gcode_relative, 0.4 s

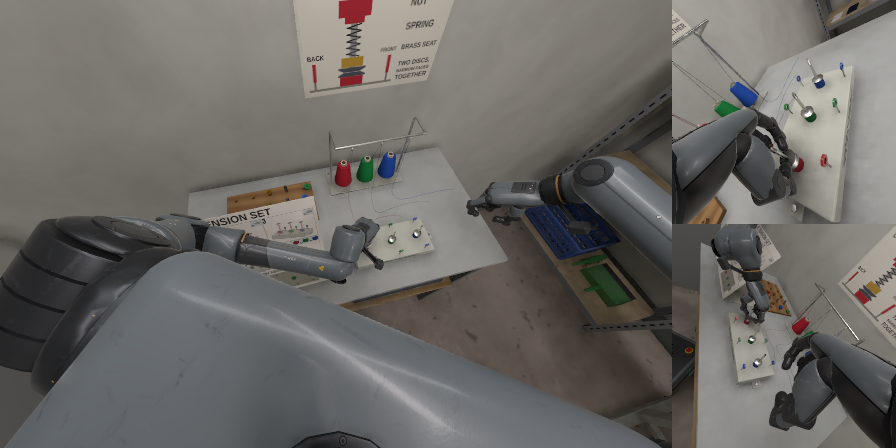R 531 -229 222, -1 0 -100, 15 99 -1, 19, tips 17 22 107, 26 71 109, 6 44 75, -13 40 66. L 420 43 60, 1 0 -100, -99 16 -1, 9, tips 17 -28 108, 25 -62 109, 6 -44 67, -13 -42 59. Base. Head 22 62. Camera 110 24 741, 44 17 -88, 37 -93 0

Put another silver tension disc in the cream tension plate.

T2 G91 G1 X0.2 Y0.0 Z-2.1 A0.0 B0.0 C0.0 S11.5
T2 M100 (thumb) -0.9 6.0 2.2
T2 M100 (index) 0.0 -7.2 2.8
